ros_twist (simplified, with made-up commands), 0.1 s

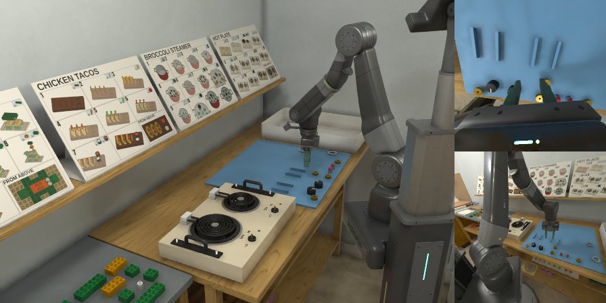R 394 216 90, 0 0 -100, 95 -30 0, 39. Base. Camera -1191 588 830, 92 -3 -39, -4 -100 -3

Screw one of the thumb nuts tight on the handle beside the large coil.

twist: {linear: {x: 0.072, y: -0.108, z: -0.042}, angular: {x: -0.04, y: -0.02, z: 0.10}}
gripper: {position: 0.039}
cmd_vel: {linear: {x: 0.000, y: 0.000}, angular: {z: 0.00}}
